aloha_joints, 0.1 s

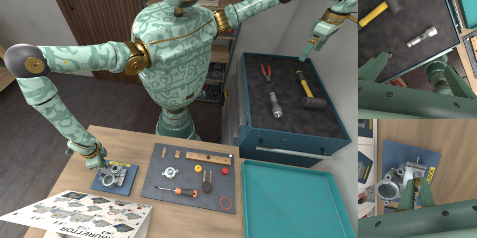R joints -9 120 -57 118 102 -18 124, 177 -541 115, 0 0 -100, -93 36 0, 12. L joints 138 54 -114 87 160 -129 77, 458 361 476, 0 0 -100, 0 -100 0, 110. Torso joints 395. Base. Camera 637 -446 867, -48 36 -80, 61 80 0
[2.413, 0.947, -1.997, 1.526, 2.801, -2.260, 1.349, 1.00, -0.165, 2.090, -0.993, 2.059, 1.784, -0.308, 2.158, 0.11, 0.395, 0.000, 0.000, 0.000]

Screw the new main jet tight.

[2.414, 0.947, -1.998, 1.526, 2.802, -2.260, 1.350, 1.00, -0.241, 2.120, -0.962, 2.061, 1.829, -0.249, 2.440, 0.07, 0.394, 0.000, 0.000, 0.000]
